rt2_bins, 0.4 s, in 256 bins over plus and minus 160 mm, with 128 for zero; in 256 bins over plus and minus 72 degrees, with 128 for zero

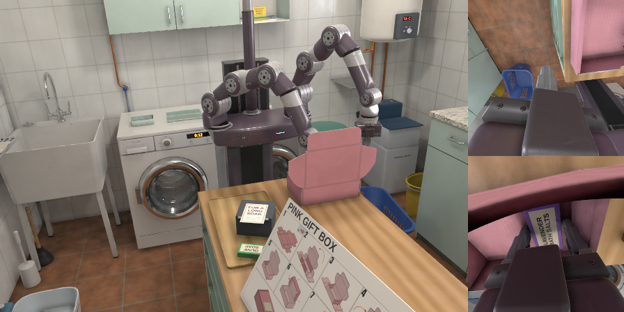R 407 93 19, 0 1 -100, -1 -100 -1, 66. L 385 348 136, -1 0 -100, -35 -94 0, 0. Base. Camera 1631 -451 746, -90 19 -39, 23 97 -6

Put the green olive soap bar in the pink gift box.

0 127 120 199 128 127 127 69 128 128 128 128 128 128 254 128 128 128
